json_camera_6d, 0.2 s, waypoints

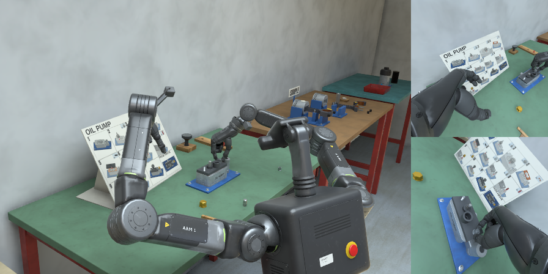R 60 88 1673, -4 94 33, -100 -1 -9, 0, tips 14 36 124, 16 59 125, 6 44 71, -10 40 62, -21 39 57. L -158 26 1281, 34 72 60, 66 27 -70, 70, tips 15 -4 125, 24 -89 126, 6 -89 126, -10 -40 66, -22 -39 60. Base. Camera 714, 5 -94 -33
{"right": {"position": [0.060, 0.088, 1.673], "rotation": [0.080, 0.334, -0.939, -0.996, -0.011, -0.089], "gripper": 0.000, "thumb": [0.014, 0.036, 0.124], "index": [0.016, 0.059, 0.125], "middle": [0.006, 0.044, 0.071], "ring": [-0.010, 0.040, 0.062], "little": [-0.021, 0.039, 0.057]}, "left": {"position": [-0.158, 0.026, 1.281], "rotation": [0.672, -0.632, 0.386, 0.660, 0.274, -0.700], "gripper": 0.070, "thumb": [0.015, -0.004, 0.125], "index": [0.024, -0.089, 0.126], "middle": [0.006, -0.089, 0.126], "ring": [-0.010, -0.040, 0.066], "little": [-0.022, -0.039, 0.060]}, "base": [0.000, 0.000, 0.000]}

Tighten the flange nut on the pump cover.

{"right": {"position": [0.060, 0.087, 1.673], "rotation": [-0.345, 0.296, -0.891, -0.938, -0.152, 0.312], "gripper": 0.000, "thumb": [0.016, 0.048, 0.120], "index": [0.018, 0.047, 0.121], "middle": [0.006, 0.044, 0.069], "ring": [-0.010, 0.040, 0.060], "little": [-0.021, 0.039, 0.055]}, "left": {"position": [-0.158, 0.025, 1.280], "rotation": [0.672, -0.632, 0.386, 0.660, 0.274, -0.700], "gripper": 0.070, "thumb": [0.015, -0.004, 0.125], "index": [0.024, -0.089, 0.126], "middle": [0.006, -0.089, 0.126], "ring": [-0.010, -0.041, 0.066], "little": [-0.021, -0.039, 0.059]}, "base": [0.000, 0.000, 0.000]}
